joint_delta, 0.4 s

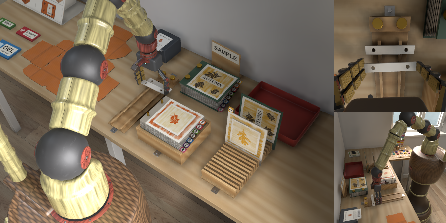R joints -24 63 -5 90 0 31 23, 645 269 819, 0 0 -100, 2 -100 0, 119. Torso joints 319. Base. Camera -253 -620 2075, 49 45 -75, 61 -79 -8

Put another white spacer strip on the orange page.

R504442503544502510329490 B500500500
